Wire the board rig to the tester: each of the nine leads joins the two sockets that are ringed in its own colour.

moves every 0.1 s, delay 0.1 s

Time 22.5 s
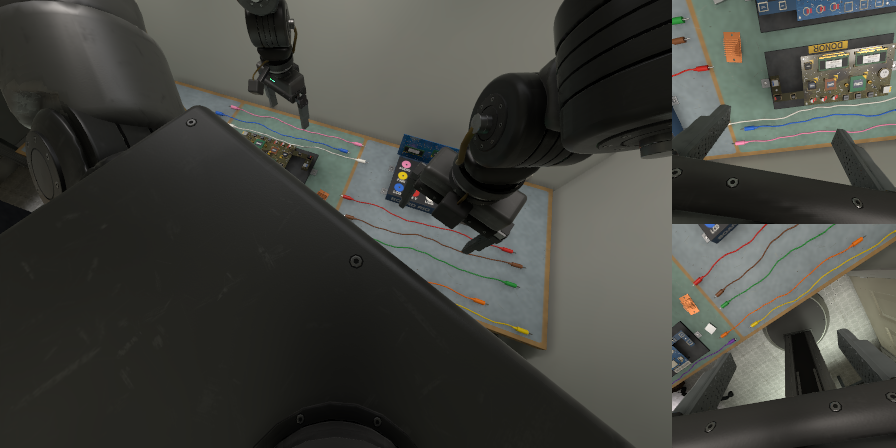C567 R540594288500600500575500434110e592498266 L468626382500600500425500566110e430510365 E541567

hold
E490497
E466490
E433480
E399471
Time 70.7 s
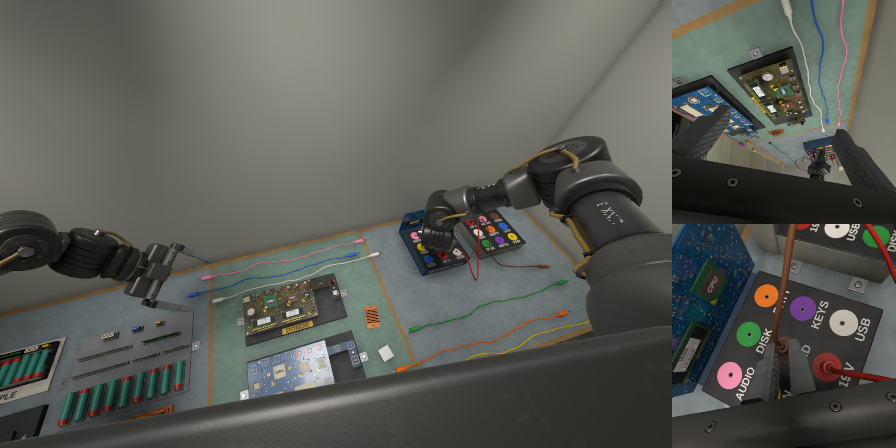C553 R586678365537582544576500436011e601572330 L416643312557582508521476595110e345564256 E491553

R500499500500500500510
R500499500500500500506
hold
hold
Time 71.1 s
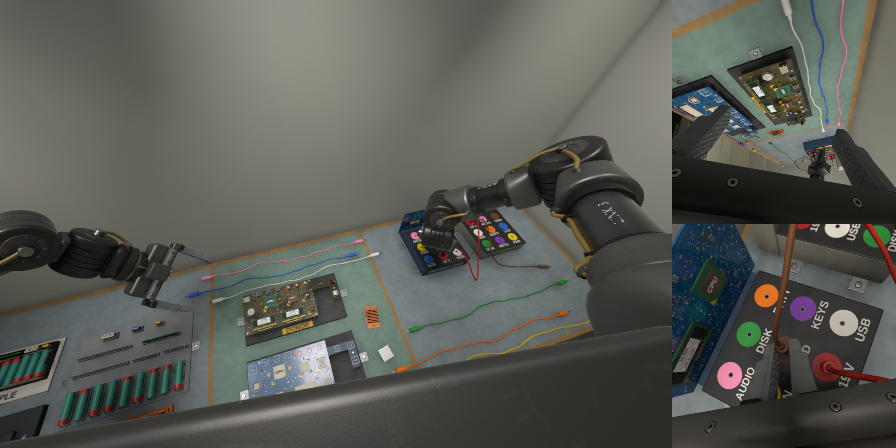C553 R586678365537582544576500436017e601572329 L416643312557582508521476595110e345564256 E491553

R499499499
R498496497
R496491495
R495488493
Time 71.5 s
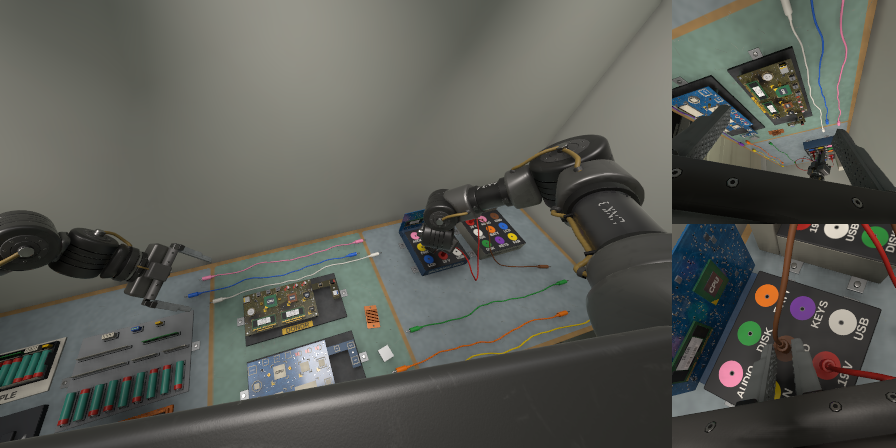C553 R585676364537582544577500436017e601571330 L416643312557582508521476595110e345564256 E491553

R495477493500501500500
R495461493500502500500
R498445495503509503500e504465504
R503439495507521507500e502456505
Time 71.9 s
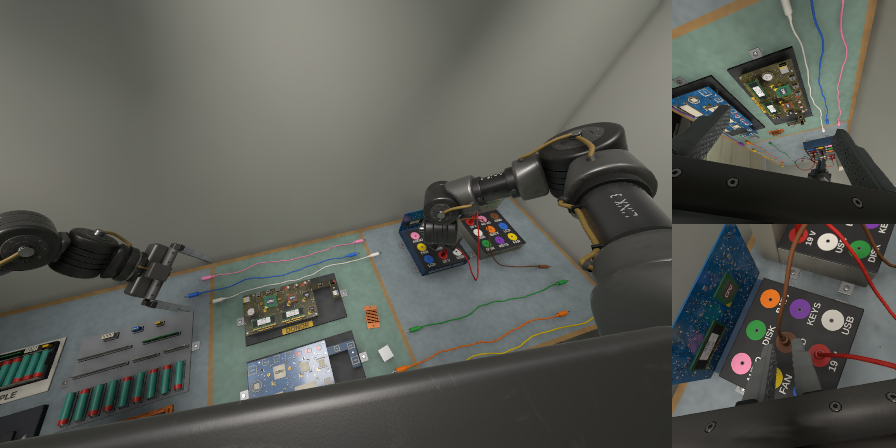C553 R584663361537582543574502433017e602562331 L416643312557582508521476595110e345564256 E491553

R510442495512533512500e498450503
R518449495515542514500e499451501
R527461495517546515503e503458497
R533469496519548515500e511467492
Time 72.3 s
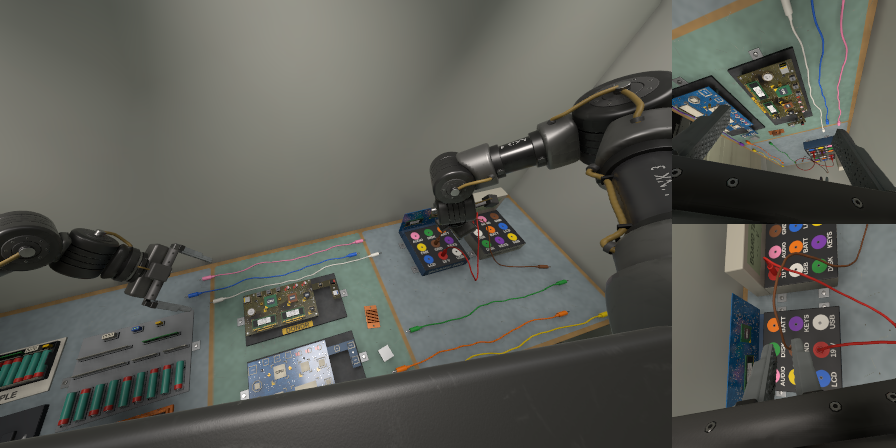C553 R590643360543581539531527409017e603545331 L416644312557582508521476595110e346565257 E491553

R538477496520549514500e517478489
R541484496521549513500
R545489496523549512500
R547493495524549511500
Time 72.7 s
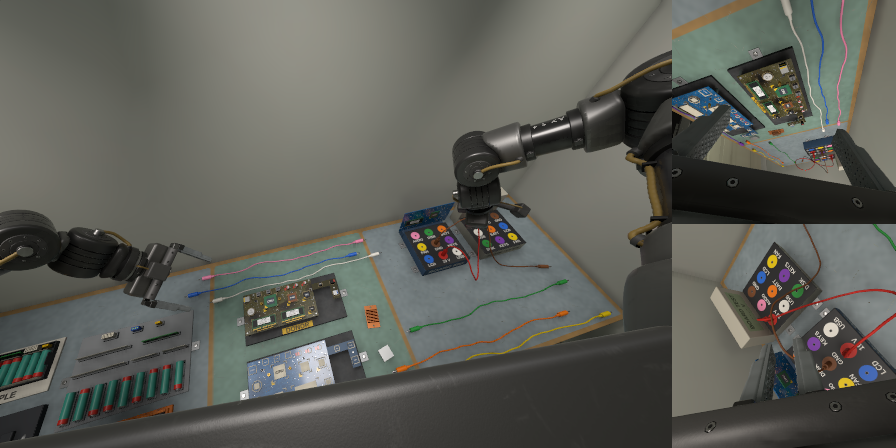C553 R605635358551580530465552422020e611539326 L416643312557582508521476595110e345564256 E491553

R549496495525548510500
R550499495526548509500
R551503494527547508500
R552506493528547507500e523508482
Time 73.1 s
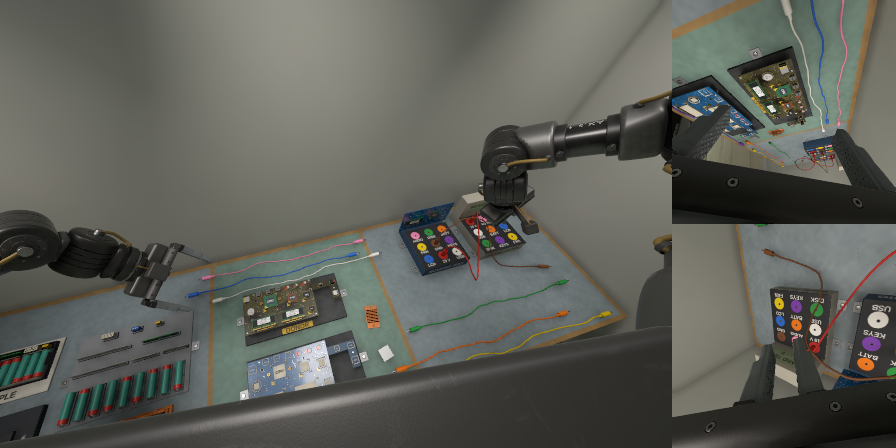C553 R624635356558578522424562479020e622541318 L416643312557582508521476595110e345564256 E491553

R553510491529546505500
R553513491529546504500
R552517490530545503500
R552522490531545502500
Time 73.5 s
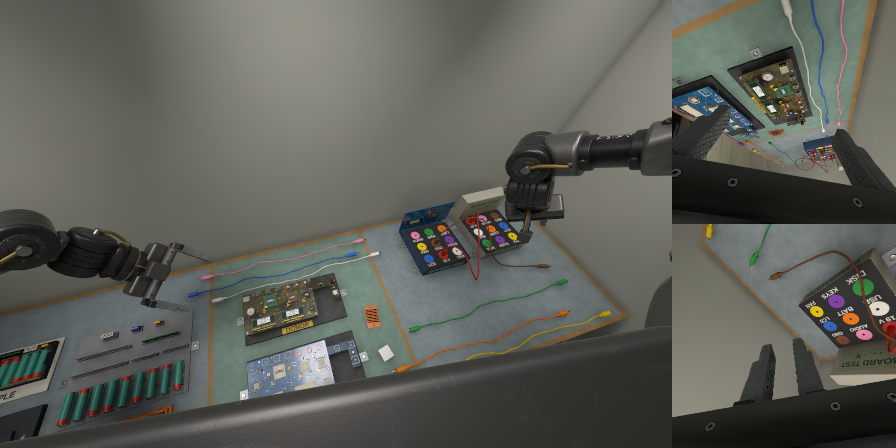C553 R644639353564575514430551549020e630546312 L416643312557582508521476595110e345564256 E491553

R550528490532544501500
R548535490532543500500
R542543490531540499500
R536553491529536498500e496549497
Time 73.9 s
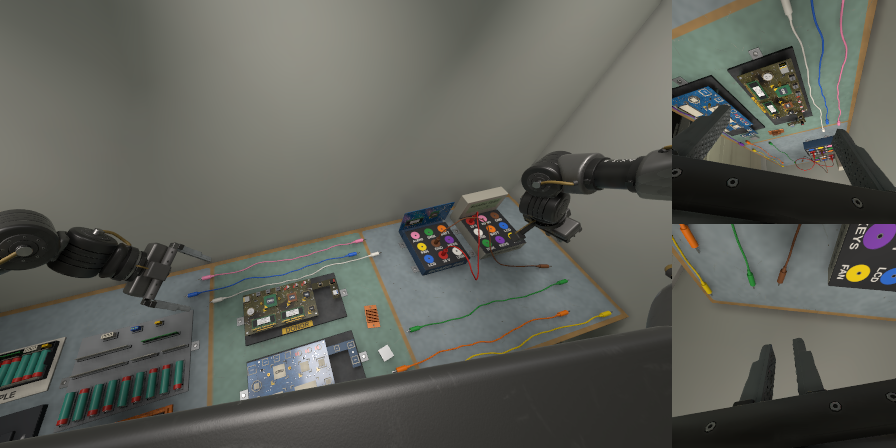C553 R663652349570571505473520594020e633557309 L416643312557582508521476595110e345564256 E491553

R527559494522527498500
R517559495512514499500
R507552499
R501543500
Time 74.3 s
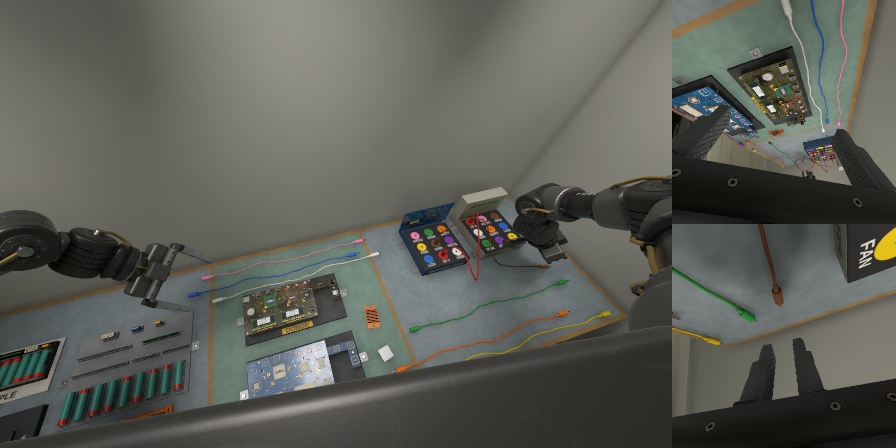C553 R671675346572569502498500600020e627576310 L416643312557582508521476595110e345564256 E491553

R498529500
R497515500
hold
hold
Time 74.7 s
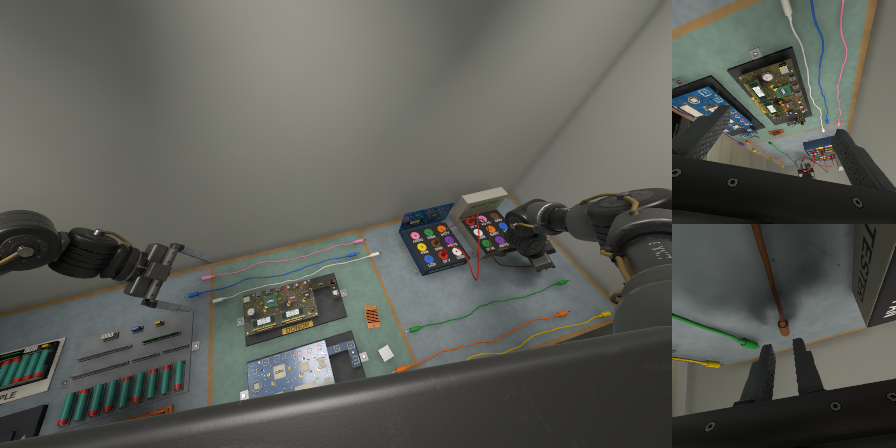C553 R671682347572569502497500600020e624582311 L416643312557582508521476595110e345564256 E491553

hold
R504505502500503500500
R509512503500505500500
R513516503
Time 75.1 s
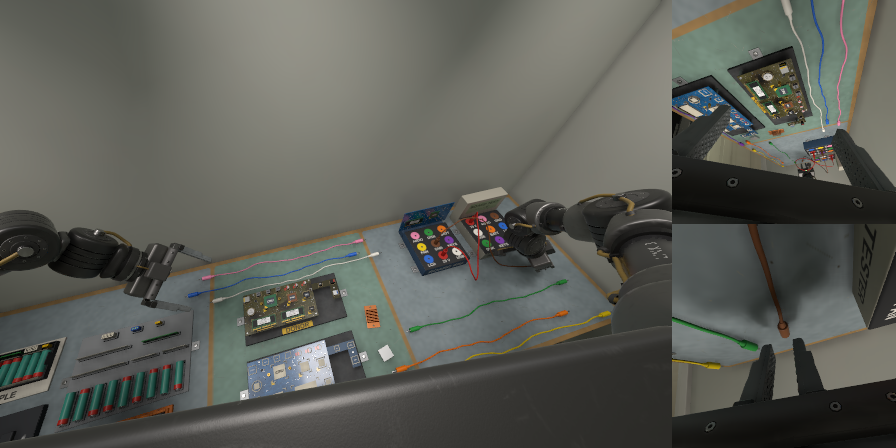C553 R673684347572569500500500600020e621585312 L416643312557582508521476595110e345564257 E491553

R514516501
R511514500
R506510499500500500500
R501505500
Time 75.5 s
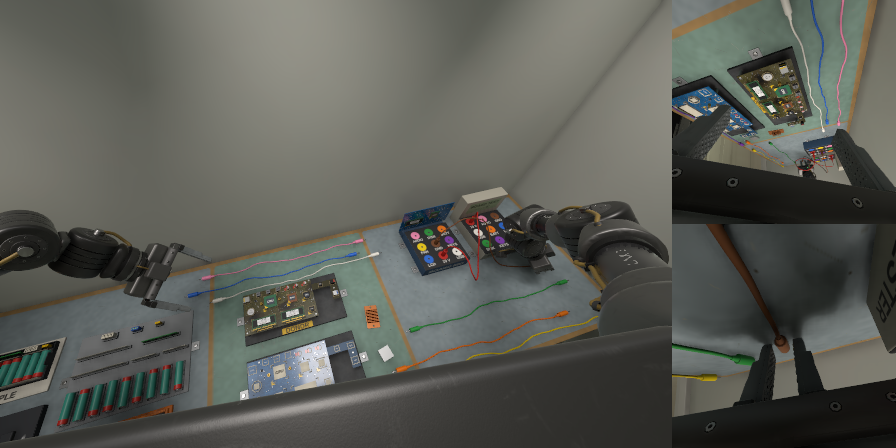C553 R677690347572569499502500600020e616593311 L416643312557582508521476595110e345564256 E491553

R500502500
hold
R500500500500500500479
hold
hold
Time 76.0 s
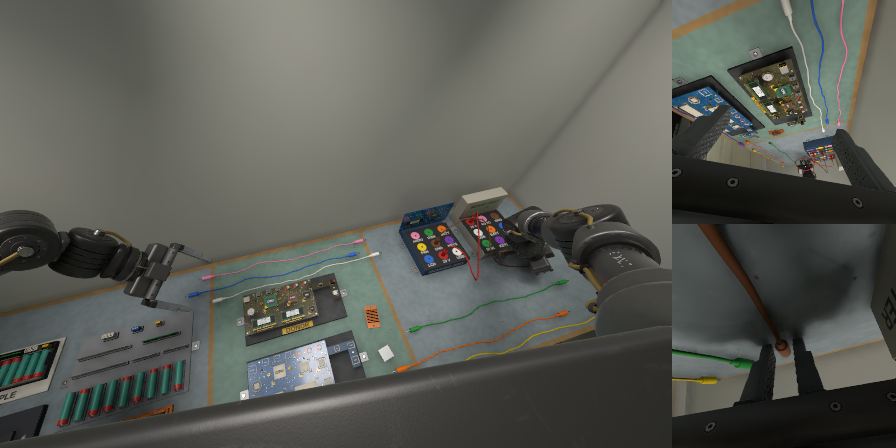C553 R677690347572569499502500600020e616593311 L416643312557582508521476595110e345564256 E491553

hold
hold
hold
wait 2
R500485500
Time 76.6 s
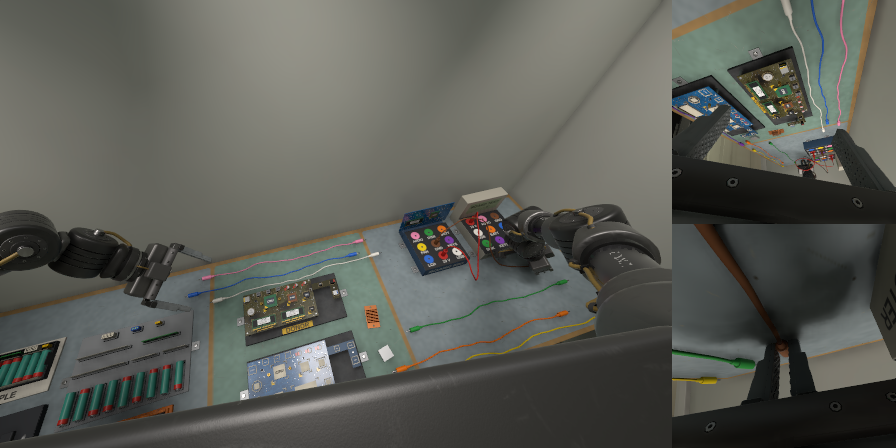C553 R677690347572569499502500600011e616593311 L416643312557582508521476595110e345564256 E491553

R500468500
R500451501503501501500
R499442502507503503500e540444487
R497436506514506505500e541442479
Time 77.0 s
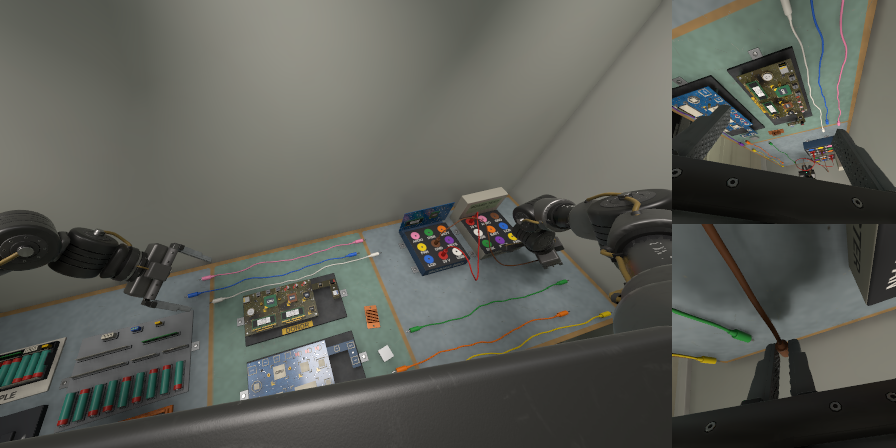C553 R676674348571570501503496600011e628577309 L416643312557582508521476595110e345564256 E491553

R494432511521509508500
R488433519530514513500
R484437528537518519500
R479447537541522525500
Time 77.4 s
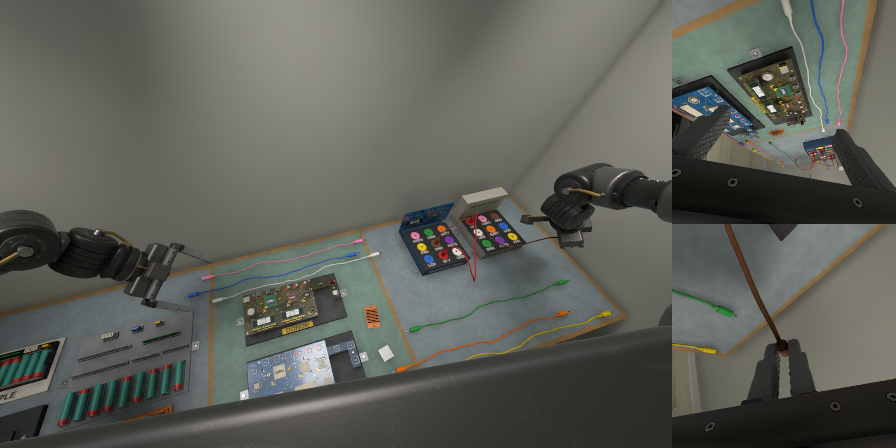C553 R672649355561578517522463590011e643558295 L416643312557582508521476595110e345564256 E491553

R476458544542524529500
R472470549540526534500
R471480552537526537500
R470493553534526541500
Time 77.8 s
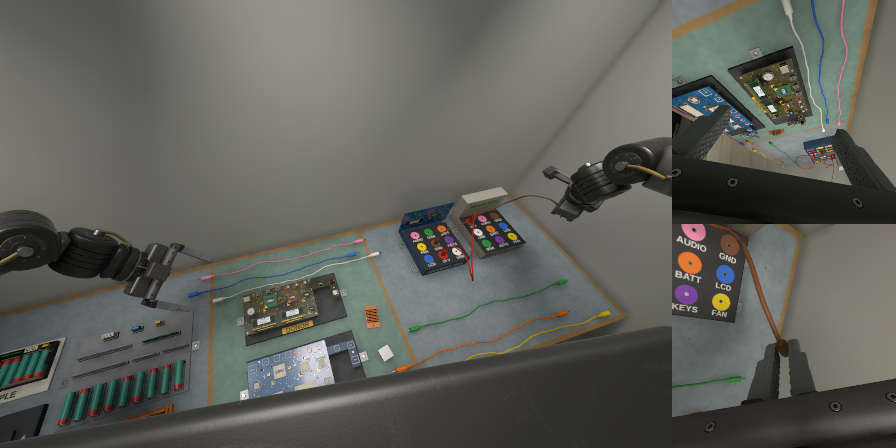C553 R662636372536582543568445548011e649555286 L416643312557582508521476595110e345564256 E491553

R470505552531525544500
R473523547526523544500e493518511
R477539541520520542500e487528518
R483555529513514531500e482536523
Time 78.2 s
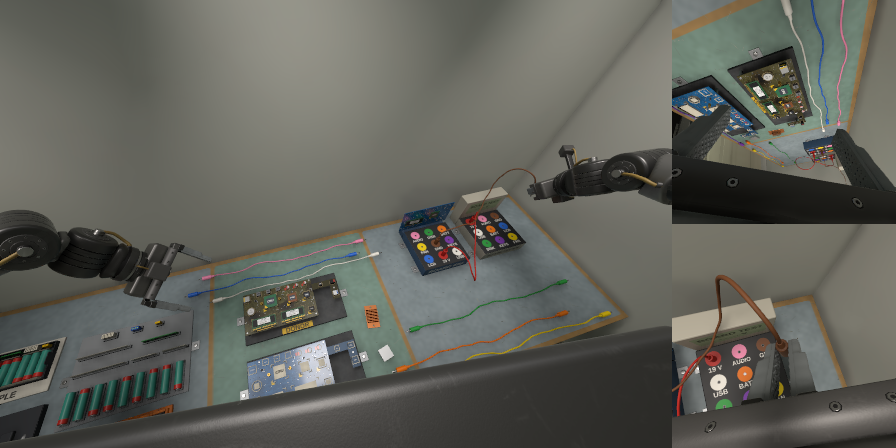C553 R652642391508576565598483507011e646562290 L416643312557582508521475595110e345564257 E491553

R490563518508508519500e478541523
R495559507
R498550502
R499539499
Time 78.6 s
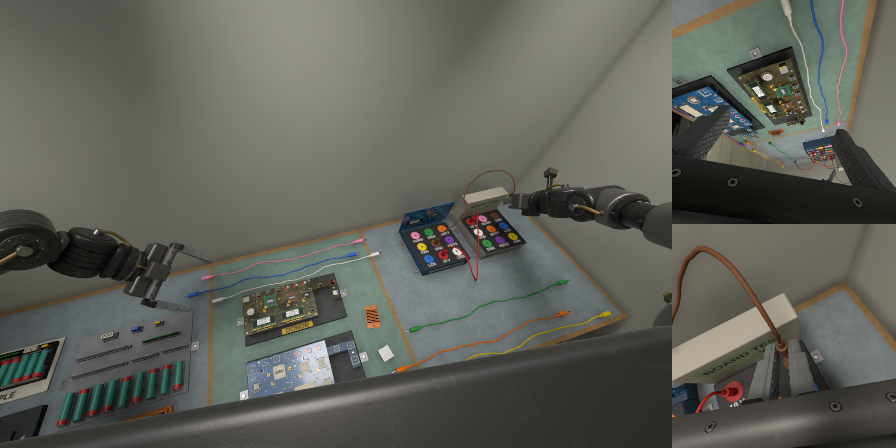C553 R649664395500572570600500500011e638576297 L416643312557582508521476595110e345564256 E491553

R500531499
R500519499500500500500
hold
hold
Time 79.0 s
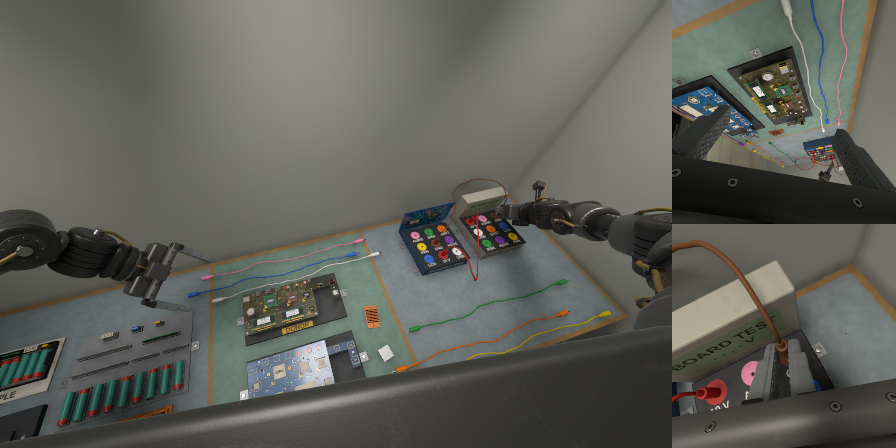C553 R649672395500572569600500500011e634583299 L416643312557582508521476595110e345564256 E491553

hold
hold
hold
R500502501
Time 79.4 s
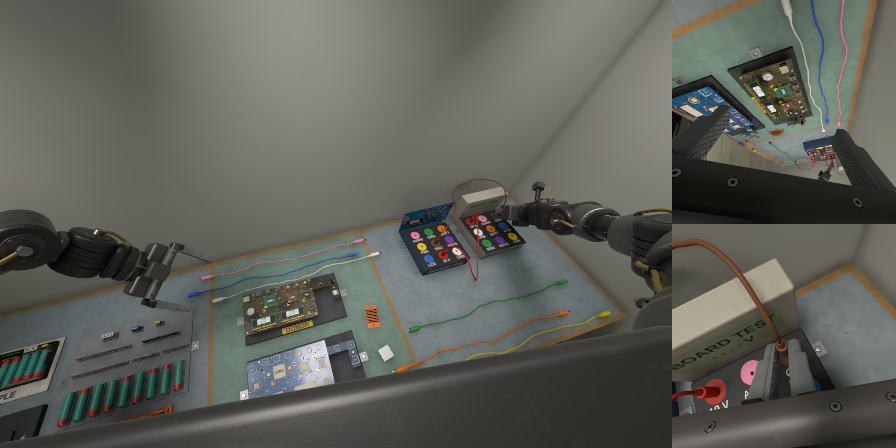C553 R649672395500572570600500500011e634583299 L416643312557582508521476595110e345564256 E491553

R500504501
R500506501
R500506501
R500509500
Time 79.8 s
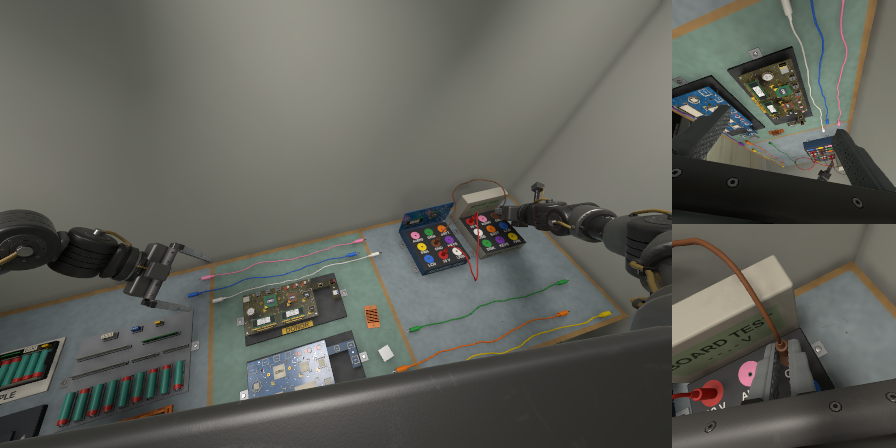C553 R649674396500572570600500500011e632585300 L416643312557582508521476595110e345564256 E491553

R500512499
R500518499
R500521500
R500520499
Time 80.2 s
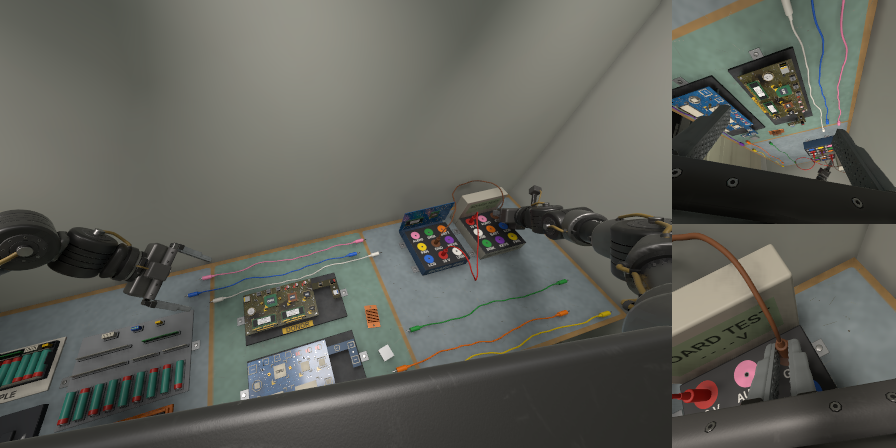C553 R650677397500570571600500500011e630589302 L416643312557582509521475595110e346564257 E491553

R500520499
R500511500
R500501500
R500498500
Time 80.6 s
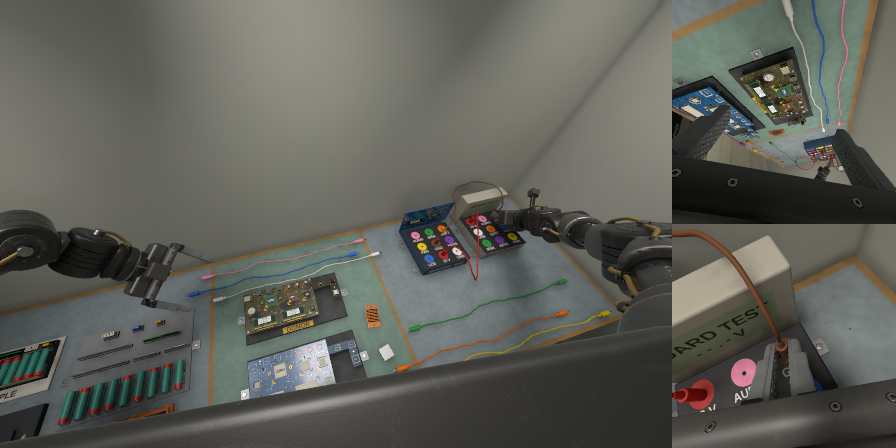C553 R650678396500571571600500500011e630589301 L416643312557582508521475595110e346564257 E491553

R500497500
R500496500
hold
hold
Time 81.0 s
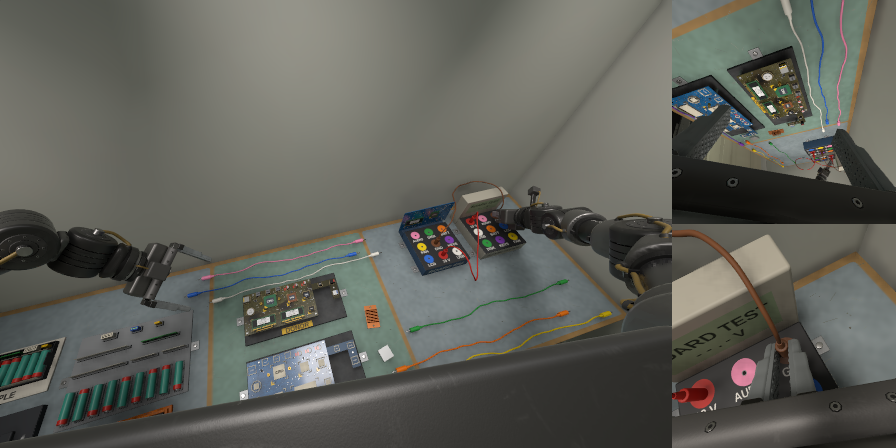C553 R649678395500572569600500500011e630588301 L416643312557582508521476595110e345564256 E491553

R500496500501500500510
R500496500501500500507
hold
hold
hold
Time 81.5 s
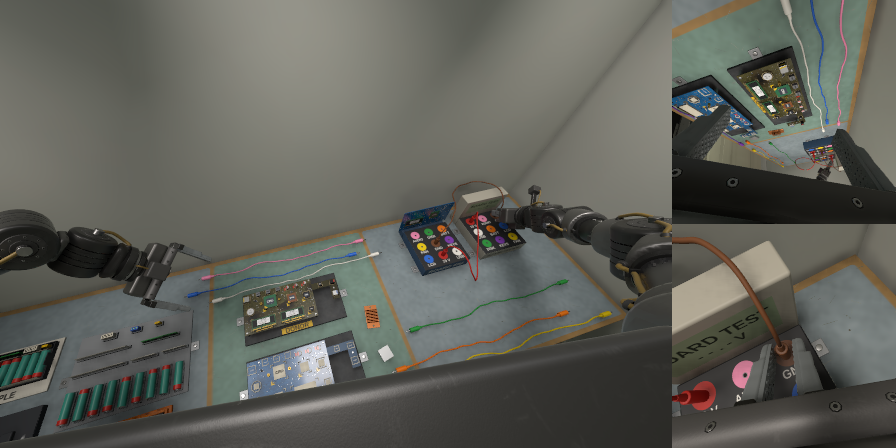C553 R649677396500572570600500500018e630587301 L416643312557582508521476595110e345564256 E491553

R500499497
R500496494
R500491490
R499485488
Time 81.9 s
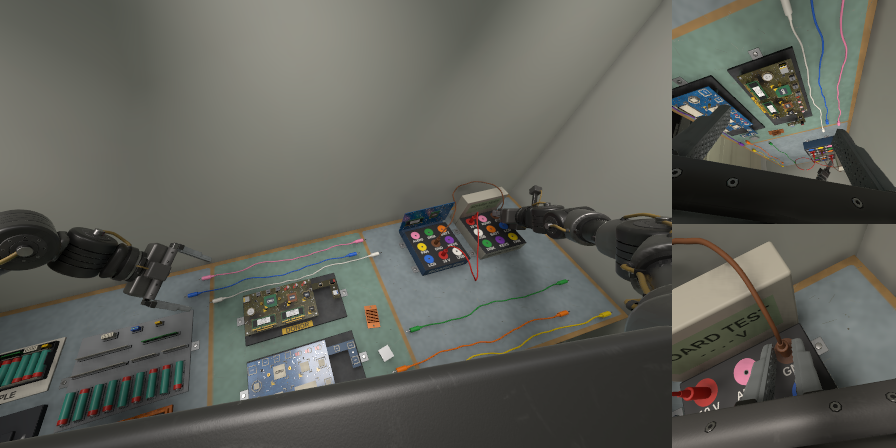C553 R649676394500572570600500500018e633585298 L416643312557582508521476595110e345564256 E491553

R499469488500499499500e523469485
R498453488499495497500
R495442483497483490500
R490441476496469483500
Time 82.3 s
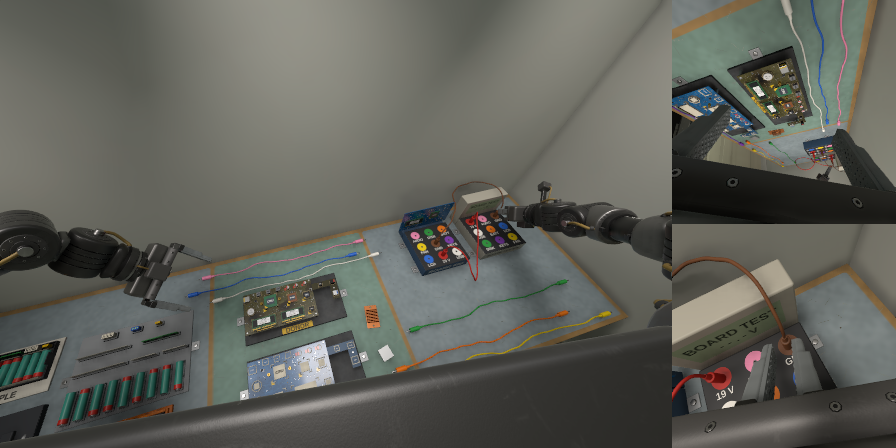C553 R649663389500572569600497504018e643571291 L416643312557582508521476595110e345564256 E491553

R483447469496457478500
R478457464497451476500
R472468462498448476500
R469475460501447477500
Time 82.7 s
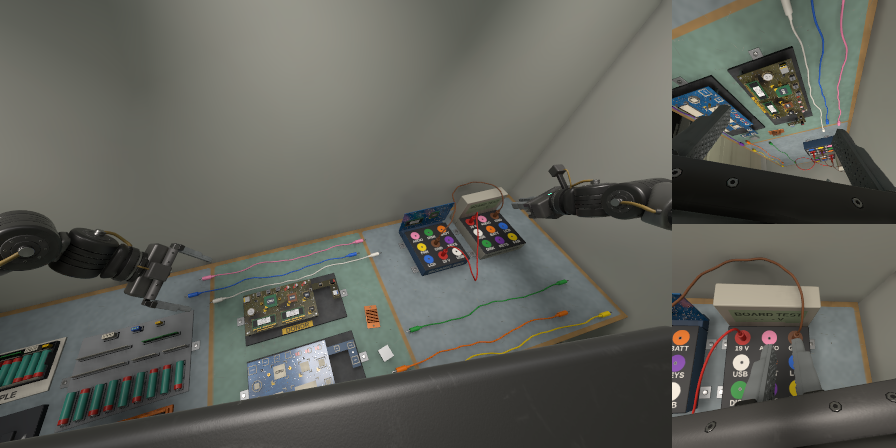C553 R642644378485578561578471555018e651558279 L416643312557582508521476595110e345564257 E491553

R465481458503446479500
R462484456505446480500
R459488455508445482500
R457491454510445484500
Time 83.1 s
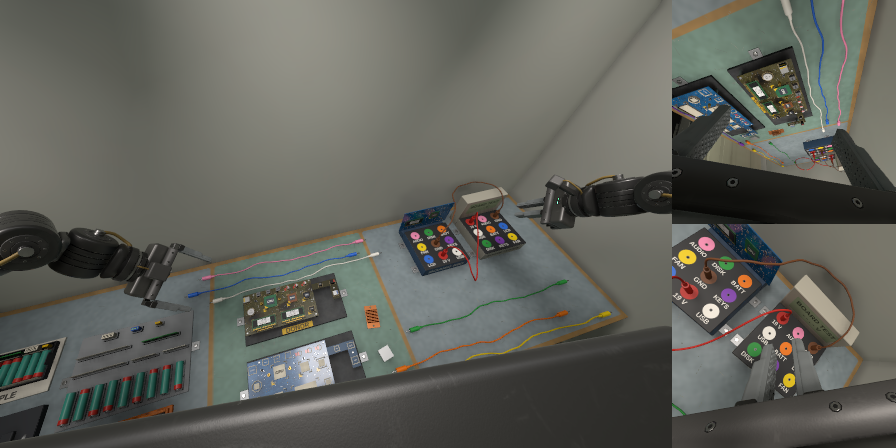C553 R629637361469582549514453587018e655554269 L416643312557582508521476595110e345564256 E491553

R455495452512445487500
R453497451514445489500
R451500449516445491500
R450501448518445492500
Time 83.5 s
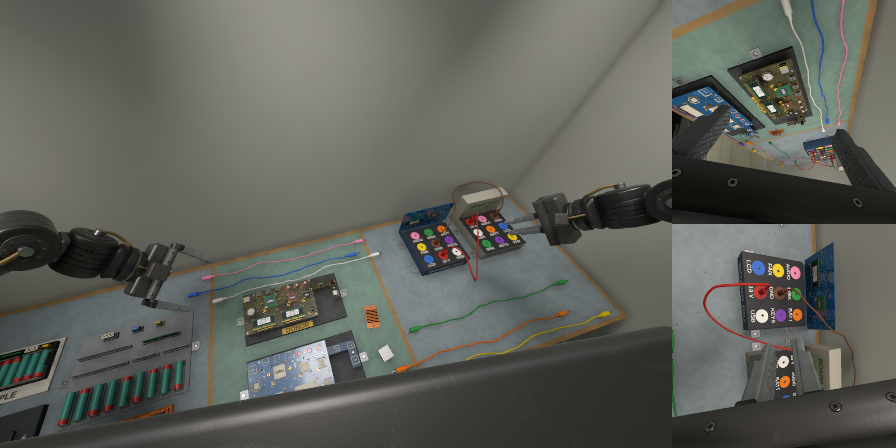C553 R612635343454582534447443564018e656553262 L416643312557582508521476595110e345564256 E491553

R449504447520446495500e502501490
R448506446522446497500e501504492 Le501502499
R448509445523448500500
R449510445525449502500
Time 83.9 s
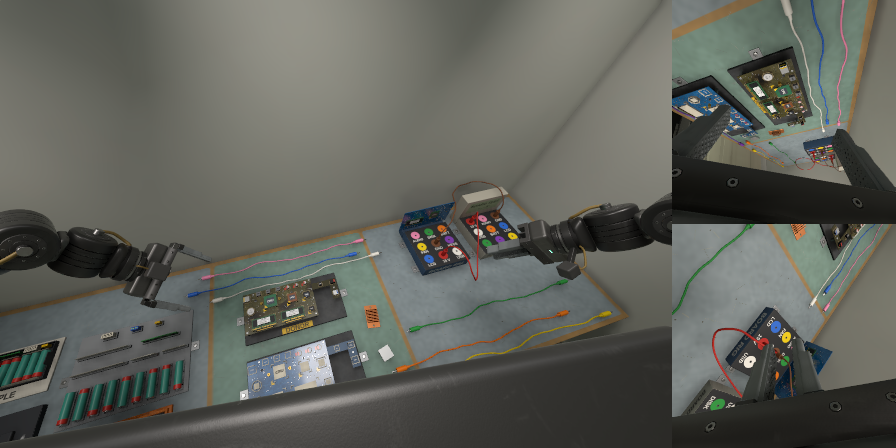C553 R592636323441578518420440497018e657553259 L416643312557582508521476595110e345564256 E491553

R450515443526449504500
R452517444528450506500
R453521445529452508500
R456524447529454510500
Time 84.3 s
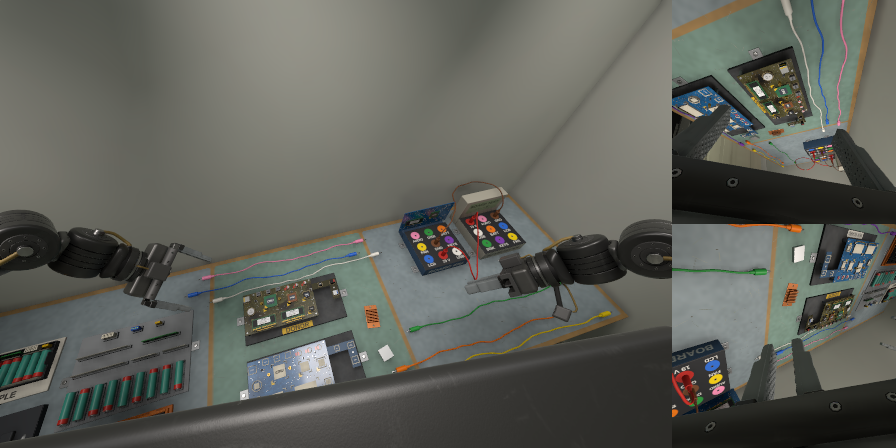C553 R573642302430572501448450430018e656556263 L416643312557582508521476595110e345565256 E491553

R459529450529457512500
R462535452529459514500
R468544458527464514500
R473552464524469513500
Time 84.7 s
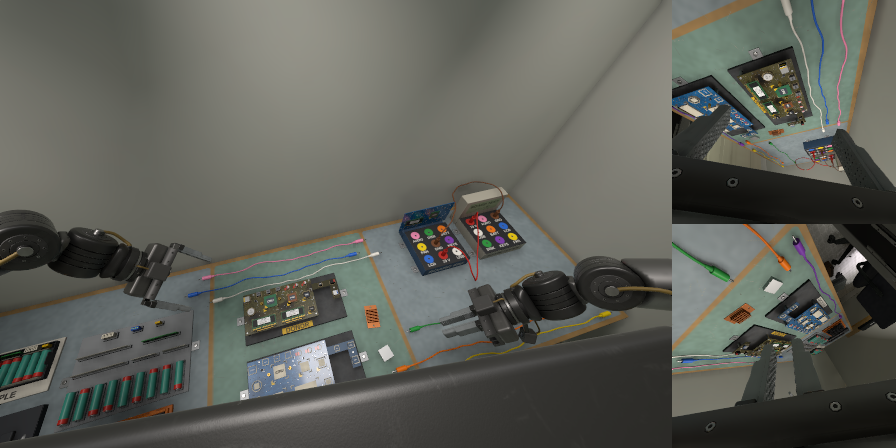C553 R558654283423562485503480402018e651567277 L416643312557582508521476595110e345565256 E491553

R481555475516480509500
R489554485
R495546493
R499536497
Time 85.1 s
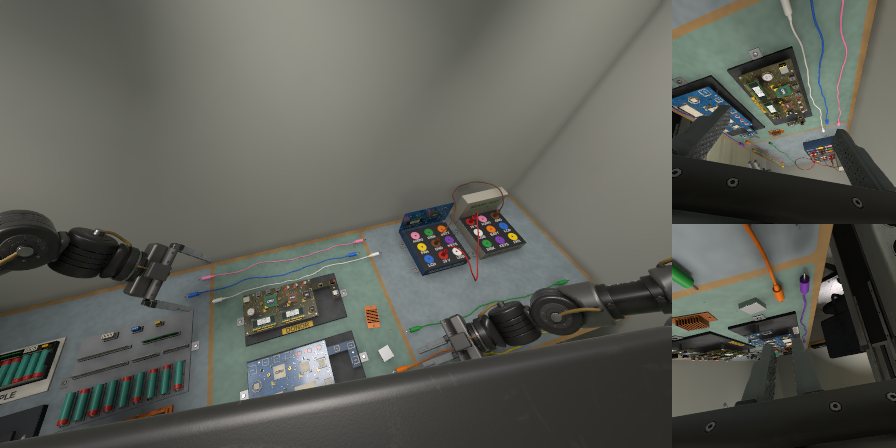C553 R551674274421557478527500404018e642584286 L416643312557582508521476595110e345565256 E491553

R500521499
hold
hold
hold
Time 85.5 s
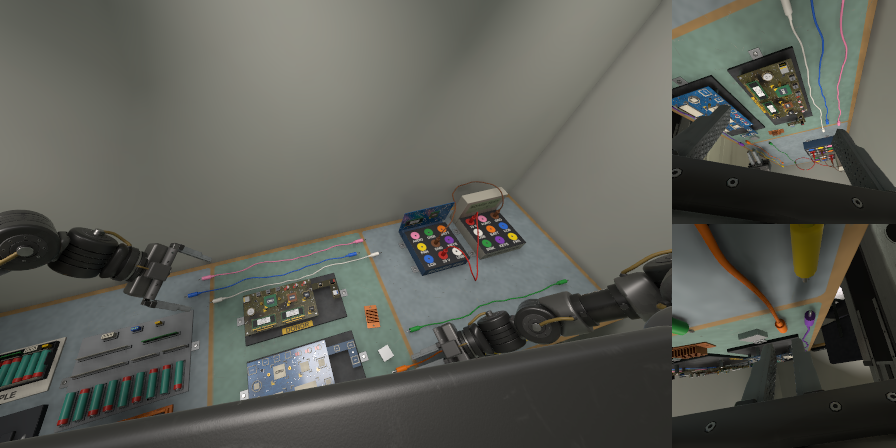C553 R550682273421557478527500404018e640587287 L416643312557582508521476595110e345565256 E491553

R493506498500499500500
R486512496
R482516495
R484516496
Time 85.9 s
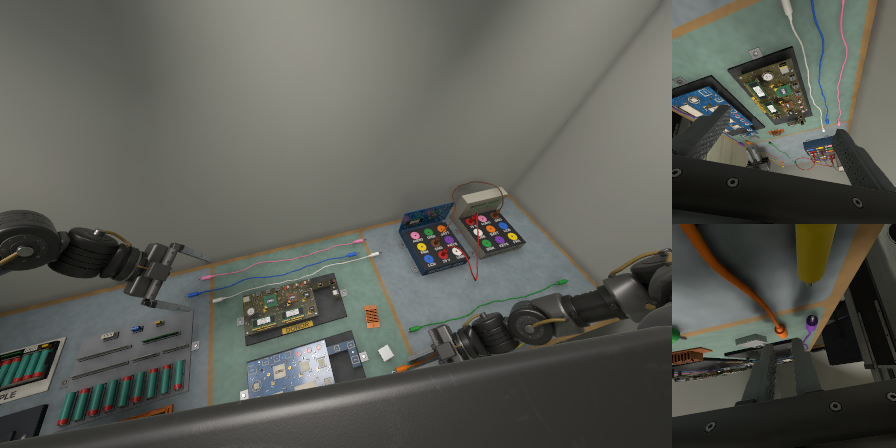C553 R546686272421557477528500404018e636592289 L416643312557582508521476595110e345565256 E491553

R490514497
R495510498
R499506499
hold
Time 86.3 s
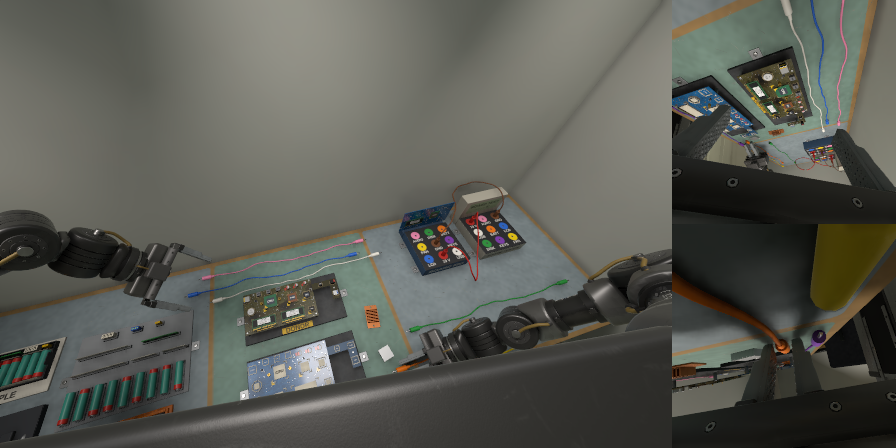C553 R544690271421557477527500404018e634596289 L416643312557582508521476595110e345565256 E491553

hold
R499501500500500500482
hold
hold
hold
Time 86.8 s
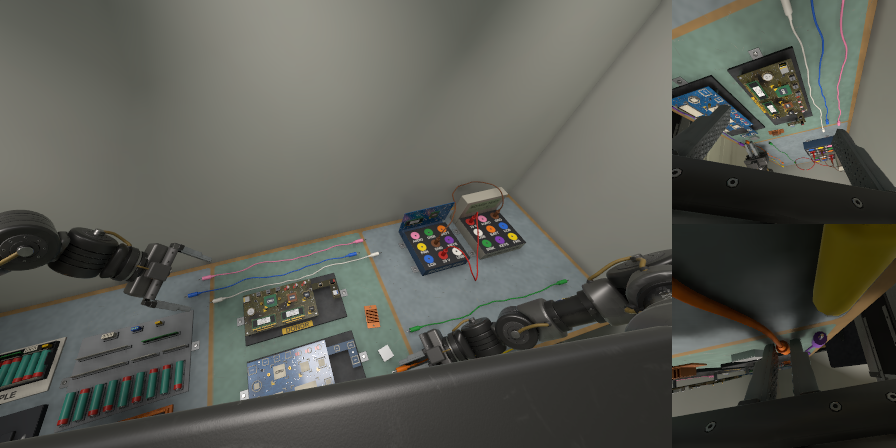C553 R543690271421557478527500404012e633596289 L416643312557582508521476595110e345565256 E491553

R500501499
hold
hold
R499486502
R499471505e510479504
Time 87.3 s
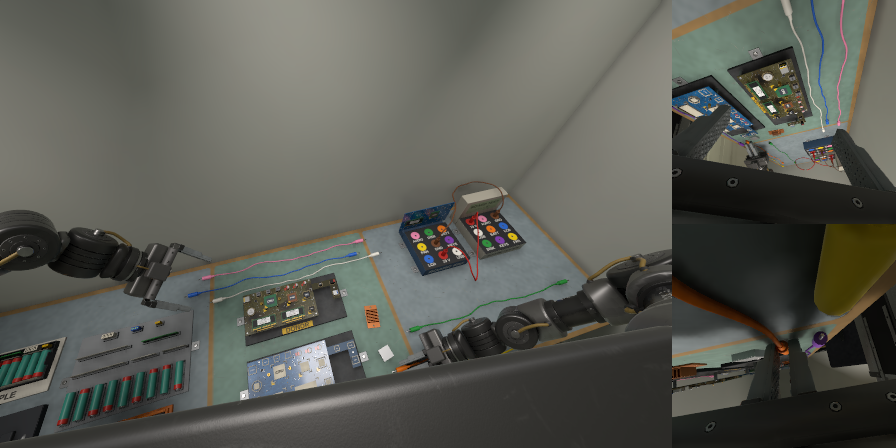C553 R544690271421557477527500404011e634596289 L416643312557582508521476595110e345565256 E491553

R499454510497503498500
R500446513493508496500
R502442518485516493500
R505442524479523491500
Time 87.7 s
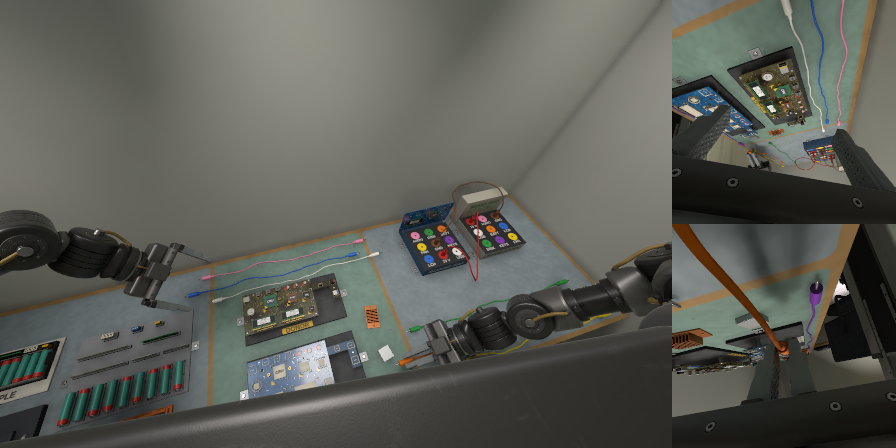C553 R543672275422559480520493402011e642582288 L416643312557582508521476595110e345565256 E491553

R509449528475528490500
R511457532474530489500
R514464535473532490500
R516469537472534491500
